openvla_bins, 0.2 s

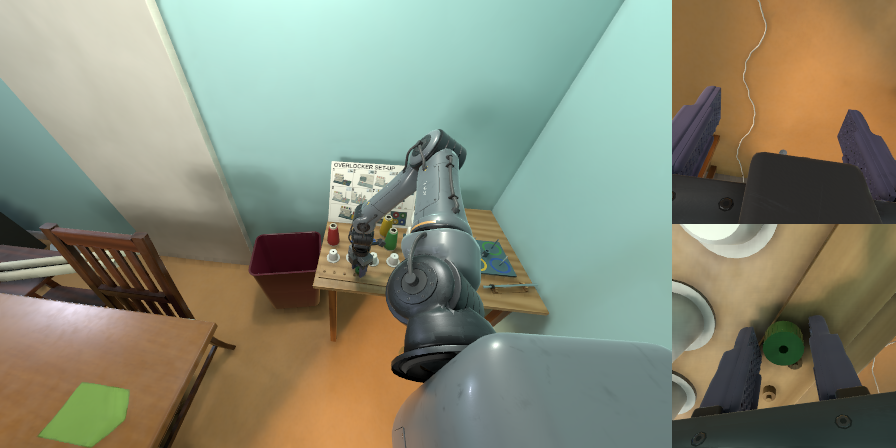R 93 189 922, 0 72 69, 54 58 -61, 39. L -302 607 508, 0 72 69, 7 -69 72, 94. Base. Head -86 44. Camera 799, 0 -72 -69

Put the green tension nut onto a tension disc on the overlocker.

128 128 129 128 128 128 0 128 128 128 128 128 128 255 128 128 128 128 128
